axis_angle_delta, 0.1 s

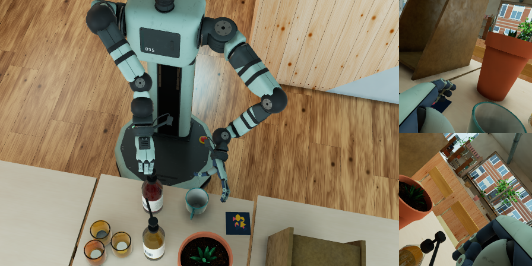R 620 74 350, 33 8 -94, 90 26 34, 0, tips 18 37 68, 15 41 105, 5 37 63, -8 34 56. L 511 255 93, 73 -54 -42, -60 -80 0, 81, tips 12 31 89, 18 -109 90, 3 -110 91, -11 -110 88. Camera 1346 271 1715, -55 -4 -83, -17 98 6

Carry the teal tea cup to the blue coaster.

right position: 0.0 0.0 0.0; thumb: 0.0 0.0 0.0; index: 0.0 0.0 0.0; middle: 0.0 0.0 0.0; ring: 0.0 0.0 0.0
left position: 2.3 -1.6 -1.6; rotation: 0.68 0.72 0.14 0.1; thumb: 0.0 -0.3 0.3; index: 0.0 0.3 0.3; middle: 0.0 0.3 0.2; ring: 0.0 0.4 0.3
